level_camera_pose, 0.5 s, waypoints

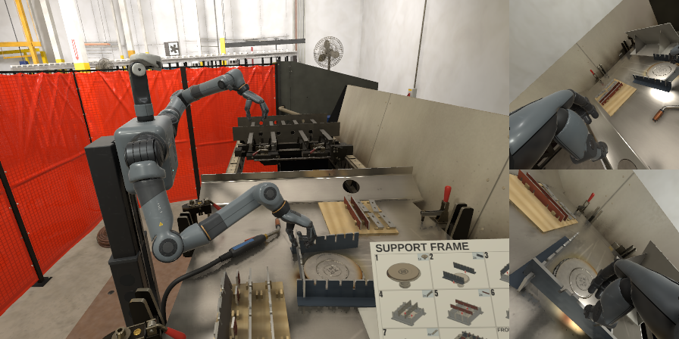R 130 576 836, 4 99 -13, 100 -4 0, 20, tips 16 28 123, 25 65 124, 6 65 124, -13 40 67. L -4 228 1390, 0 100 -1, -98 0 22, 45, tips 17 -16 123, 26 -78 125, 6 -77 125, -15 -78 121. Base. Camera 714, -2 34 94, 100 5 0
R533644459504599487600496500020t500500500i500500500m500500500r500500500 L499557597500600499402500522045t500500500i500500500m500500500r500500500 B500500500

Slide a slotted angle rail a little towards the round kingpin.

R535634462499600500598501518020 Li500499500
